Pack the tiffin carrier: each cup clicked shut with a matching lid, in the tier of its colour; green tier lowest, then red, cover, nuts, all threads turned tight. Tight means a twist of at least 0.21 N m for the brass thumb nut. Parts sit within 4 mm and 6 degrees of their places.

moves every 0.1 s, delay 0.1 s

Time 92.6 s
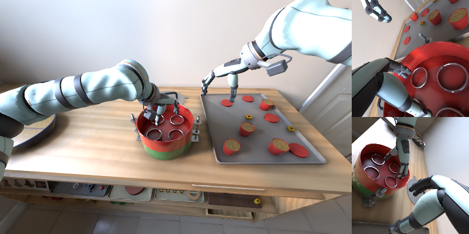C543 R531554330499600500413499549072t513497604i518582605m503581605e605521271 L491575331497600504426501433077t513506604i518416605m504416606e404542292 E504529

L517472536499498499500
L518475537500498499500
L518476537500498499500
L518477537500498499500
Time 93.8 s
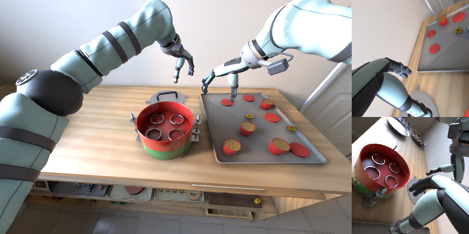C544 R531554330499600500413499549072t513497604i518582605m503581605e605521270 L506554363499600500431499428076t513505604i518416605m504416606e438533300 E504529

hold
R499499499
R498499499
L498499499
hold
L499498499
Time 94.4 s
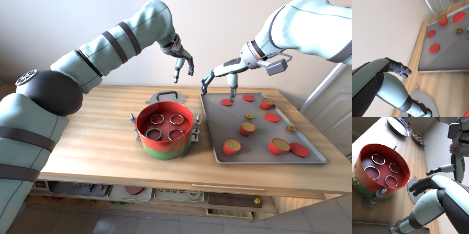C544 R531554330499600500413499549072t513497604i518582605m503581605e605521270 L506554363499600500431499428076t513505604i518416605m504416606e438533300 E504529

hold
B501498497
B503493485
B506486470
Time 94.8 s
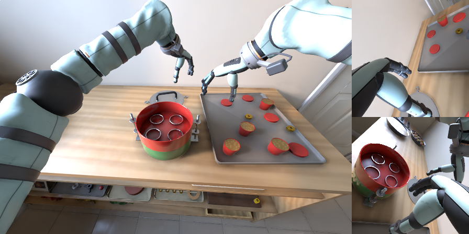C544 R531554330500600500413500549072t513497604i518582605m503581605e605521271 L506554363500600500431500428076t513505604i518416605m504416606e438533300 E504529

B508479455
B510473444
B512469435
B512467431
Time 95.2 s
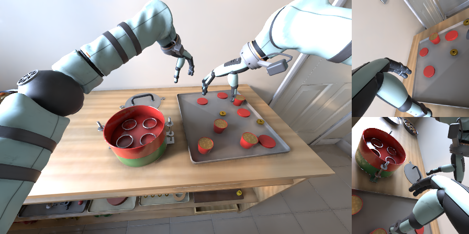C544 R531554330499600500413500549072t513497604i518582605m503581605e602521272 L507554363500600500431499428076t513505604i518416605m504416606e435533298 E504529

B512468431
B511470435
B510473443
B508478455
